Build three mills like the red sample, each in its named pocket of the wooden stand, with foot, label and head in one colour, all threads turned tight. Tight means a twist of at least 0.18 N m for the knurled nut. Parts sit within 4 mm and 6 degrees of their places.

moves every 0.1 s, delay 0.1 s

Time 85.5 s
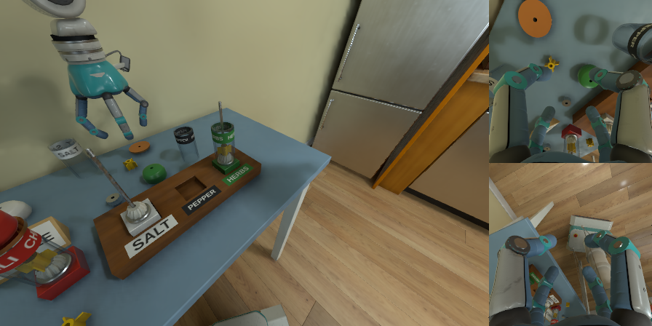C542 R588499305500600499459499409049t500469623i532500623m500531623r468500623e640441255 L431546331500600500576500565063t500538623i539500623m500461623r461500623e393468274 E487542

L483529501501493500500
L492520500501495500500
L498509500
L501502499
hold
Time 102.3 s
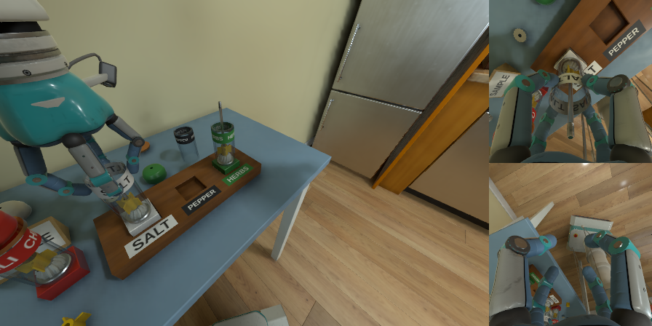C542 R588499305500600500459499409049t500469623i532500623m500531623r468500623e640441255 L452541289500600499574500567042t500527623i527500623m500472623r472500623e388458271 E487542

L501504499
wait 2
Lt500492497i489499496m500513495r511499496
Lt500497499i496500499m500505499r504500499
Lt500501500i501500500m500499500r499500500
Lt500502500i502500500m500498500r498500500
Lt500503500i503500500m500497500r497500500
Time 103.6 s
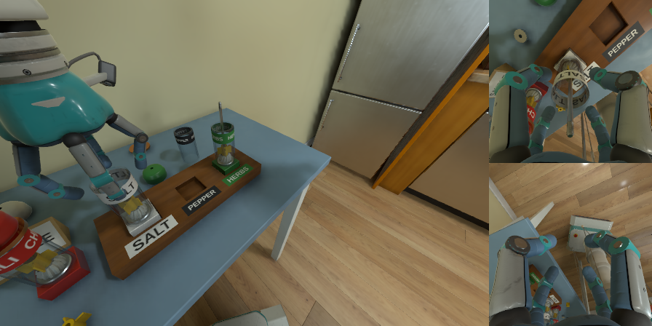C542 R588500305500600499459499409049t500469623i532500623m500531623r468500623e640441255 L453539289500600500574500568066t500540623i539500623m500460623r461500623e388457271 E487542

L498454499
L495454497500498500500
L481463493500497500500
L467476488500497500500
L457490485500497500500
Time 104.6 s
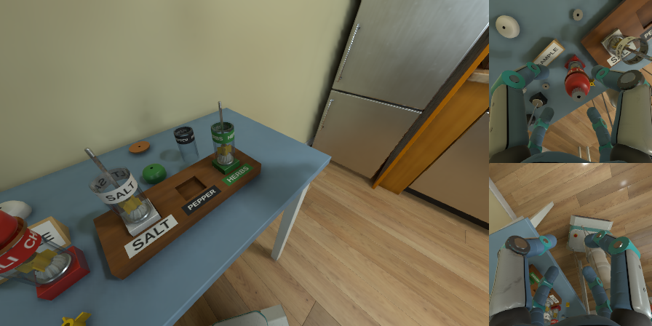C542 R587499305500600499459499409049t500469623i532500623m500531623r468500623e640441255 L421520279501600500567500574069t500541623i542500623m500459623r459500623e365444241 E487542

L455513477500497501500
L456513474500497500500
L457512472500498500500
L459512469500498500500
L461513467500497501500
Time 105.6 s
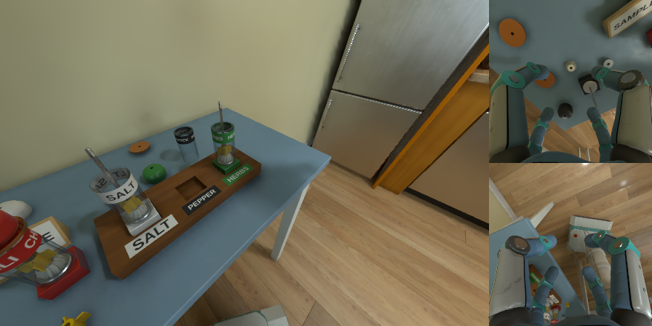C542 R588499305500600499459499409049t500469623i532500623m500531623r468500623e640441255 L377535247500600500559499581069t500541623i542500623m500459623r459500623e359444189 E487542

L472528467500498500500
L475534472500497500500
L482538479500497501500
L488539486500498501500
L494532493500498500500
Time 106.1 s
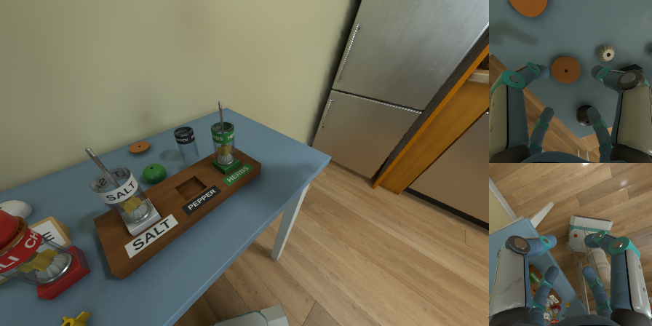C542 R588499305500600500459499409049t500469623i532500623m500531623r468500623e640441255 L364553233500600500555500583069t500541623i542500623m500459623r459500623e360443184 E487542

L498521497
L500510499
hold
hold
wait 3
L500498500
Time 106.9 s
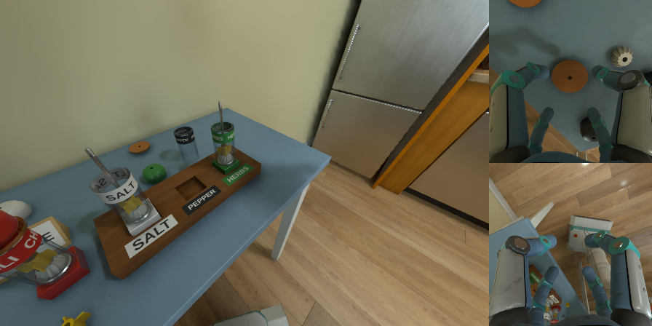C542 R588499305500600500459499409049t500469623i532500623m500531623r468500623e640441255 L363561231500600500554500584069t500541623i542500623m500459623r459500623e357448190 E487542

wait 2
L500499500
hold
L500500500
L500507500
L499514499
L499521499
L500524499
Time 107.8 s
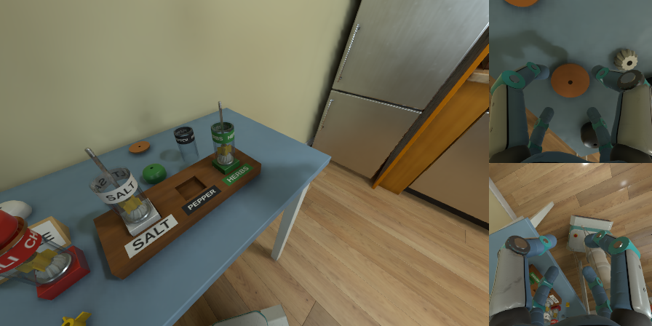C542 R587499305500600500459499409049t500469623i532500623m500531623r468500623e639441255 L363566231500600500554500584069t500541623i542500623m500459623r459500623e356449193 E487542

L500519500
L500512500
L500505499
hold
L500499500
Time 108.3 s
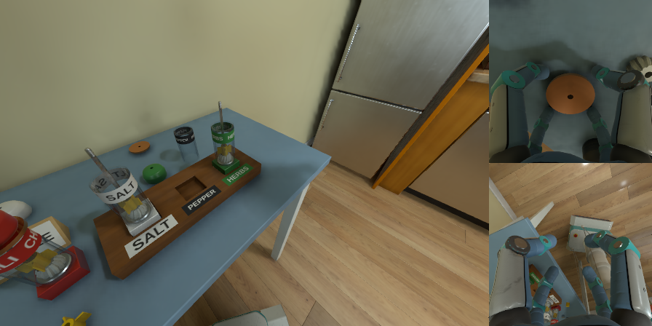C542 R588499305500600500459499409049t500469623i532500623m500531623r468500623e640441255 L363573231500600500554500584069t500541623i542500623m500459623r459500623e355455198 E487542

hold
Lt500496500i496500500m500504500r504500500
Lt500488500i488500500m500512500r512500500
L500500500t500488500
Lt500489500i488500500m500512500r512500500
Lt500496499i496500499m500505499r505500499
Lt500492497i490500497m500512497r510500497
Lt500489495i484500494m500518494r516500494
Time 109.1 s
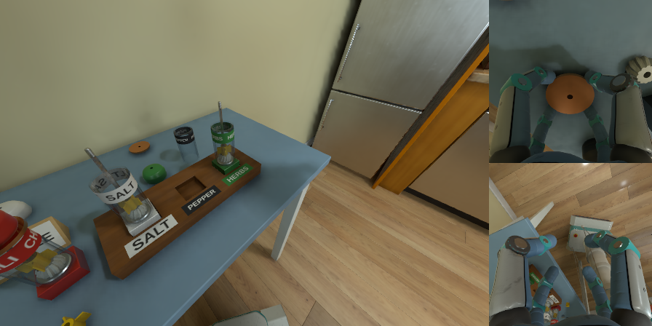C542 R587500305500600500459499409049t500469623i532500623m500531623r468500623e639441255 L363573231500600500554500584052t500532624i533500623m500466623r467500623e354455198 E487542

Lm500517494
L500499500r515500495
L500492500m500516495
L500482501
L502468503
L506458506
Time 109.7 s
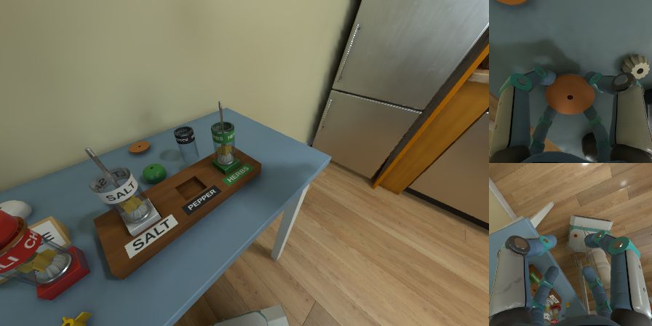C542 R588499305500600499459499409049t500469623i532500623m500531623r468500623e640441255 L363570232500600500554500584051t500531623i532500623m500467623r468500623e355453196 E487542

L513454513
L519455521
L524459528
L527464532
L530471535
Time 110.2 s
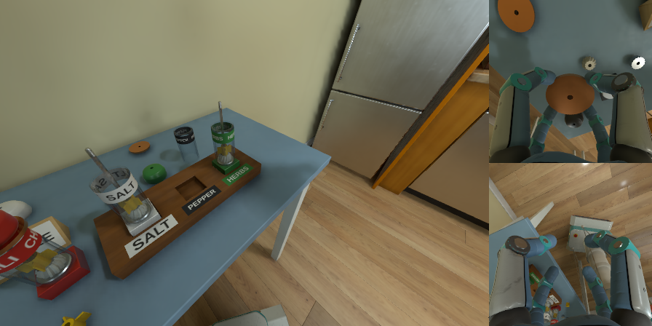C542 R588499305500600500459499409049t500469623i532500623m500531623r468500623e640441255 L372546242500600500554500584051t500531623i532500623m500467623r468500623e359445188 E487542

L532475537
L535477537
L536478537e495505541
L538478535
L539478533
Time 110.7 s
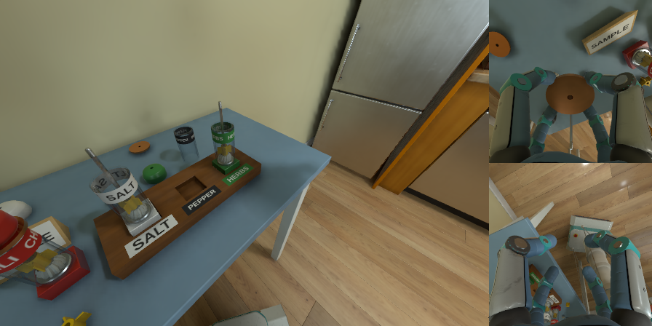C542 R588499305500600500459500409049t500469623i532500623m500531623r468500623e640441255 L391533262500600500554500584051t500531623i532500623m500467623r468500623e356447204 E487542

L541479529
L543478527
L545478525e513496549
L546478523e516494548
L547478520e520494547
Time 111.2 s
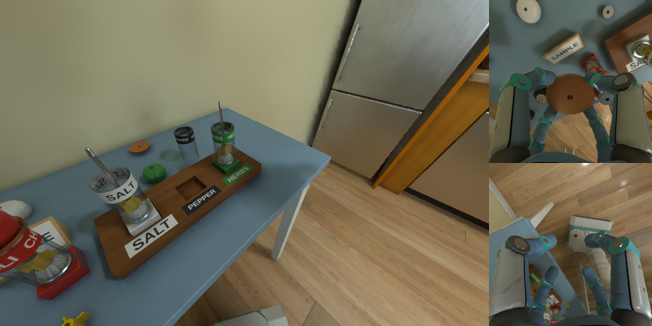C542 R588499305500600500459499409049t500469623i532500623m500531623r468500623e640441255 L414522276500600500554500584051t500531623i532500623m500467623r468500623e359447229 E487542

L548479518e523493545
L549480516e528492544
L550480516e531492542
L548484515e533493539
L544489514500500499500e533496534
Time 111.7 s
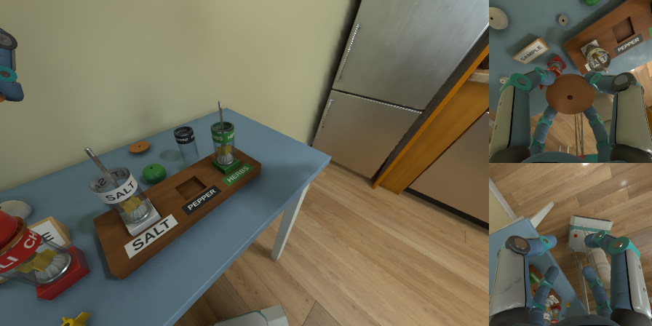C542 R588499305500600500459499409049t500469623i532500623m500531623r468500623e640441255 L440511286499600500554501584051t500531623i532500623m500467623r468500623e374443254 E487542

L533498510
L520505505
L508505502
hold
hold
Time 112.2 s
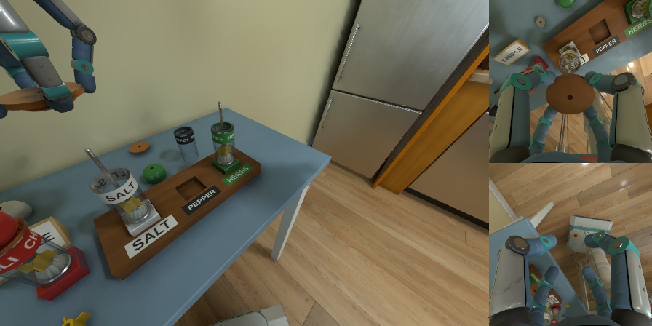C542 R588500305500600499459499409049t500469623i532500623m500531623r468500623e640441255 L453512290500600499554500584051t500531623i532500623m500467623r468500623e385444266 E487542

hold
hold
hold
L500499498
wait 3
L500506499
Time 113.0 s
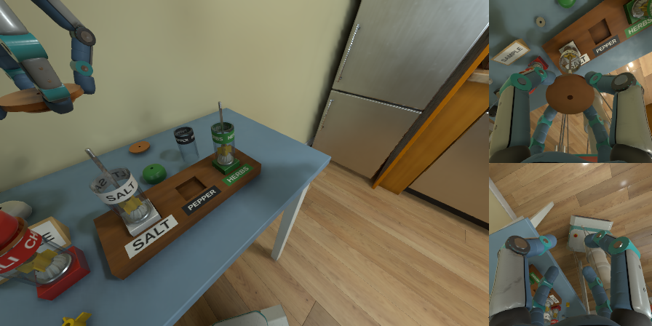C542 R588500305500600500459499409049t500469623i532500623m500531623r468500623e640441255 L453512289500600500554500584051t500531623i532500623m500467623r468500623e385444265 E487542

L500514499
L500520499
L500522499
L500520499
L501516499
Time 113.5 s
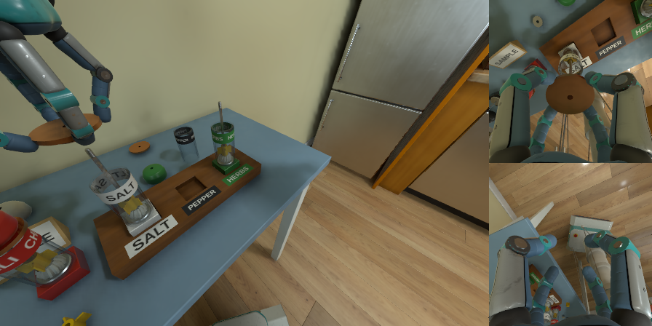C542 R588500305500600499459499409049t500469623i532500623m500531623r468500623e640441255 L452521289500600499554500584051t500531623i532500623m500467623r468500623e385449267 E487542

L501511500
L500506500
L500502499
L500500499
hold
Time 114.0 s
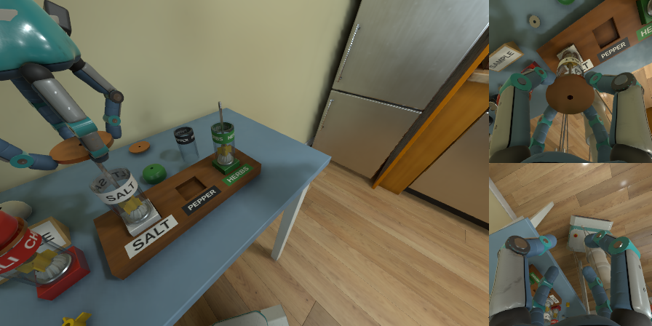C542 R588500305500600500459499409049t500469623i532500623m500531623r468500623e640441255 L453526289500600500554500584051t500531623i532500623m500467623r468500623e386452268 E487542

hold
L500505499
L500511499
L500517499
L500520500
L500518500e502509503
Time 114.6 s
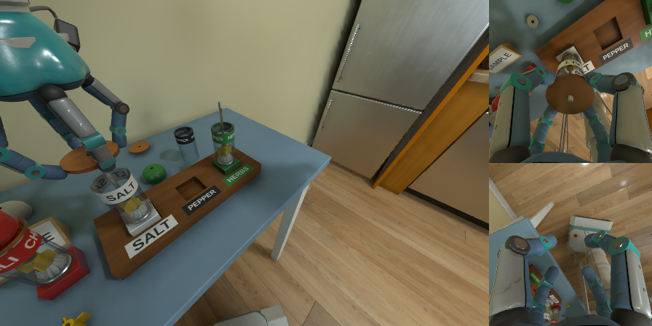C542 R588500305500600500459499409049t500469623i532500623m500531623r468500623e640441255 L453531289500600500554500584051t500531623i532500623m500467623r468500623e386456269 E487542

L500513499
L500508499
L500506499
hold
hold
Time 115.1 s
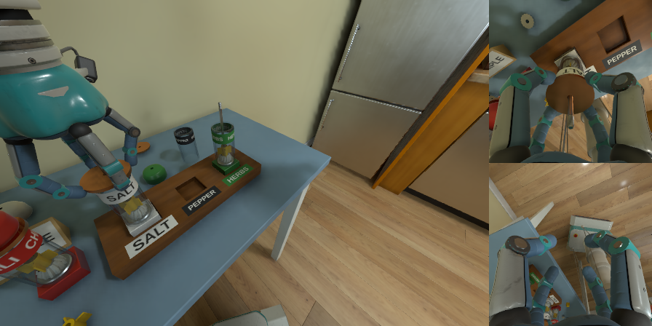C542 R588500305500600500459499409049t500469623i532500623m500531623r468500623e640441255 L452538289500600500554500584051t500531623i532500623m500467623r468500623e387460270 E487542

hold
Lt500495499i492500498m500509498r508500498
Lt500501500i499500500m500501500r501500500
Lt500502500i501500500m500499500r499500500
Lt500502500i503500500m500497500r497500500
Lt500503500i504500500m500496500r496500500
L500498499t500507500i507500500m500493500r493500500
L500491499t500507500
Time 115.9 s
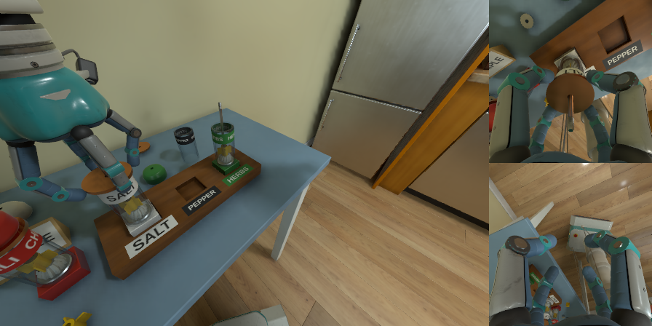C542 R588500305500600499459499409049t500469623i532500623m500531623r468500623e640441255 L452539289500600500554500584057t500534623i535500623m500464623r465500623e387460270 E487542

L500482500i505500500m500496500
L500469500501499500500
L499460499500498500500
L492461496500497500500
L482469493
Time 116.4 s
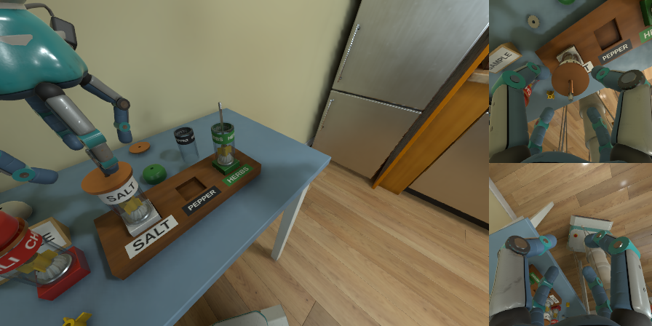C542 R588500305500600499459499409049t500469623i532500623m500531623r468500623e640441255 L452527289500600500553500585069t500541623i541500623m500459623r459500623e385453268 E487542

L467481489500498500500
L454491486500497500500e468491462
L448500483499497501500
L447504483500497501500
L447507483500497500500
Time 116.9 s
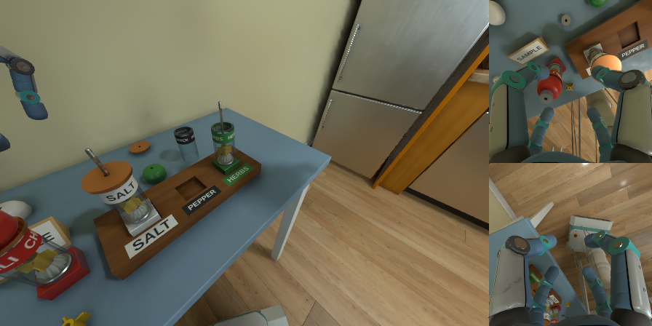C542 R588500305500600499459499409049t500469623i532500623m500531623r468500623e640441255 L436518285500600500549500587069t500541623i541500623m500459623r459500623e371446251 E487542

L448509484500497500500
L448511484500497500500
L448512484500497501500
L448512484500497501500
L449512484500497500500
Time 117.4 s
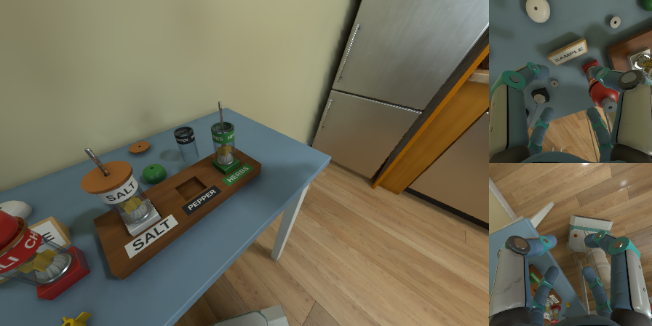C542 R588500305500600499459499409049t500469623i532500623m500531623r468500623e640441255 L405524276500600500543500590069t500541623i541500623m500459623r459500623e358448224 E487542

L449514484500497500500
L449515484500497500500
L450516484500497501500
L451518484500497501500
L452521485500497500500
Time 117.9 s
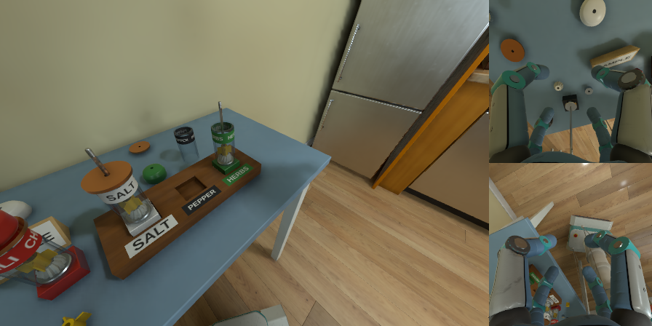C542 R588500305500600499459499409049t500469623i532500623m500531623r468500623e640441255 L377533268500600500538500592069t500541623i541500623m500459623r459500623e356448205 E487542

L452523485500497500500
L454527486500498500500
L458531487500497500500
L466535489500497501500e497511513
L474537492500498501500e497513517
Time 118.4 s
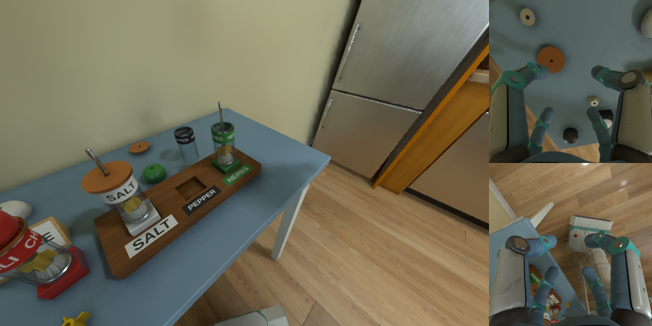C542 R588500305500600500459499409049t500469623i532500623m500531623r468500623e640441255 L352547260501600500533500594069t500541623i541500623m500459623r459500623e355450201 E487542

L484530496500498500500
L493522497
L499510499
L501503499
hold
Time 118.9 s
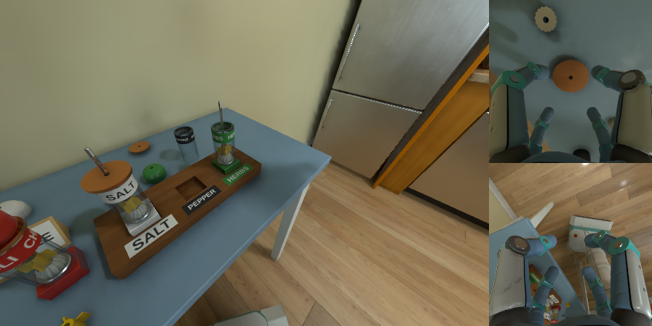C542 R588499305500600500459499409049t500469623i532500623m500531623r468500623e640441255 L344561258501600500530500595069t500541623i541500623m500459623r459500623e354456208 E487542

hold
hold
hold
L500498500
hold
L500498500
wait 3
L500506500
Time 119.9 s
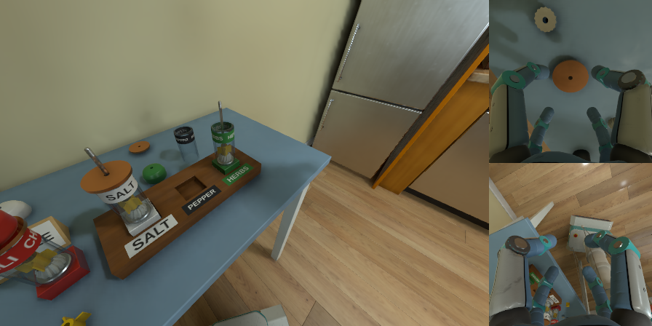C542 R588499305500600500459499409049t500469623i532500623m500531623r468500623e640441255 L344561258500600500530500595069t500541623i541500623m500459623r459500623e354456208 E487542

L500515500
L500522499
L500523499
L501519499
L501512499
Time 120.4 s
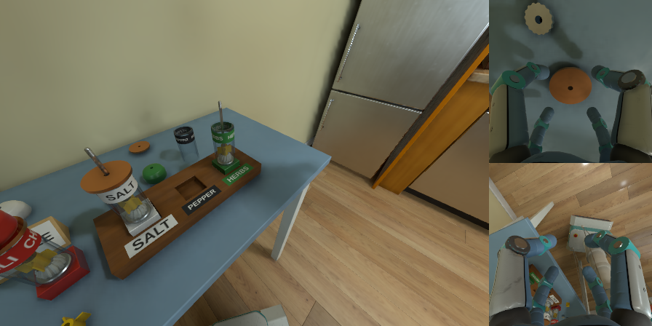C542 R587499305500600500459499409049t500469623i532500623m500531623r468500623e640441255 L344570258501600500530500595069t500541623i541500623m500459623r459500623e354461212 E487542

L500505499
hold
L500499500
hold
Lt500496500i496500500m500504500r504500500
L500500500t500488500i488500500m500512500r512500500
Lm500512500
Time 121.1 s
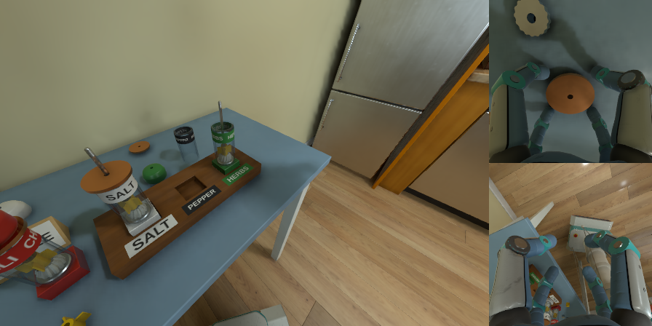C542 R588499305500600500459499409049t500469623i532500623m500531623r468500623e640441255 L344573258500600500530500595068t500541623i541500623m500459623r459500623e354463213 E487542

Lt500490500i488500500m500512500r511500500
Lt500498499i497500499m500504499r504500499
Lt500494498i491500497m500511497r510500497
Lt500490496i485500495m500517494r516500494
L500501500
L500499500
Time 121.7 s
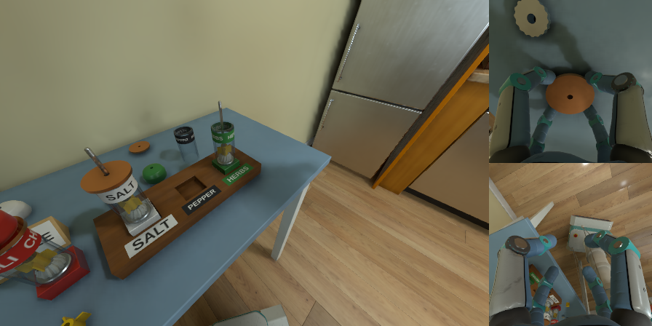C542 R588499305500600500459499409049t500469623i532500623m500531623r468500623e640441255 L344573258500600500530500595052t500532623i533500623m500467623r467500623e354463213 E487542

L501491500
L503481501
L515472506
L527466512
L536466517
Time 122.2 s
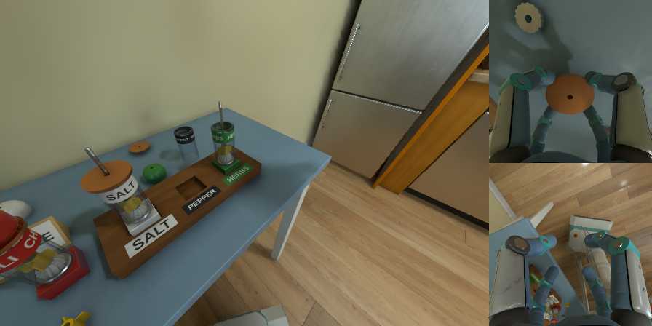C542 R588499305500600500459499409049t500469623i532500623m500531623r468500623e640441255 L349565260501600500530500595051t500532623i532500623m500467623r468500623e354459211 E487542

L542470520
L545473521e502491511
L546475522500500500500
L546476522
L547478522
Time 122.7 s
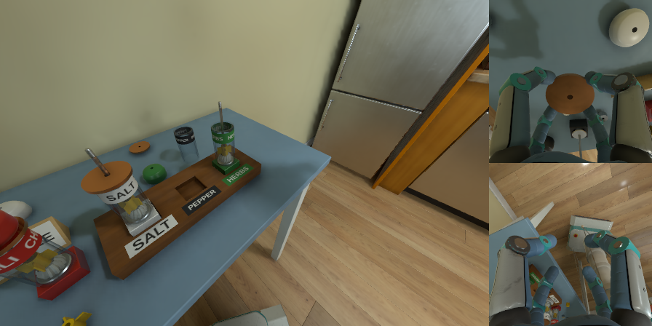C542 R588499305500600500459499409049t500469623i532500623m500531623r468500623e640441255 L369551270500600500530500595051t500532623i532500623m500467623r468500623e355453214 E487542

L547478522
L547479522
L547479522e509497534
L547480522
L548480522
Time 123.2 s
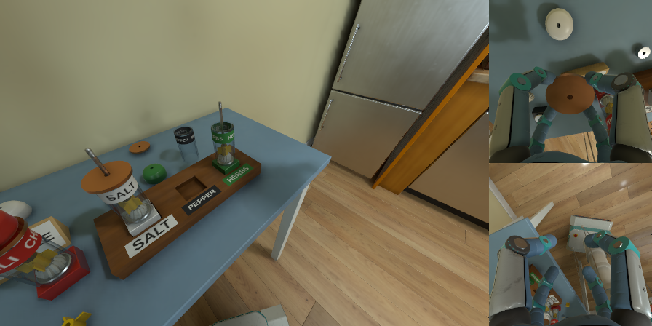C542 R587500305500600500459499409049t500469623i532500623m500531623r468500623e640441255 L397539283500600500530500595051t500532623i532500623m500467623r468500623e358453228 E487542

L548481522
L548481522
L548481523e524495540
L548481523e528492539
L548481522
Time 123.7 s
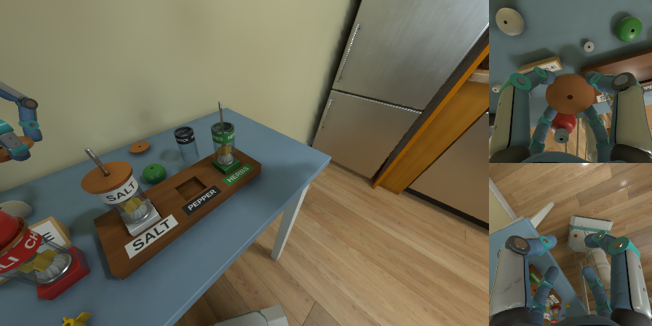C542 R588499305500600500459500409049t500469623i532500623m500531623r468500623e640441255 L423529295500600500531500595051t500532623i532500623m500467623r468500623e368452250 E487542

L548482522
L548482523
L548482522
L549482522501500499500
L549483522
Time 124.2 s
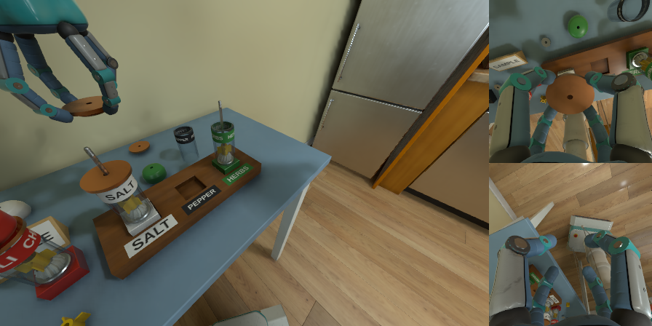C542 R588499305500600500459499409049t500469623i532500623m500531623r468500623e640441255 L449520307500600499531501595051t500532623i532500623m500467623r468500623e387449268 E487542

L548483522
L548483523
L548484522
L547487521
L543490520
